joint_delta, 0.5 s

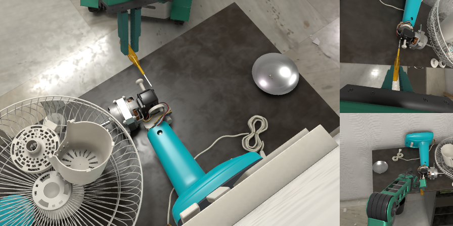R joints -33 33 -12 100 4 21 -21, 941 183 57, 46 1 -89, 61 -74 30, 17. Camera 1404 372 901, -34 -6 -94, -17 98 0

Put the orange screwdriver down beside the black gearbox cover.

R816593675342110690667483
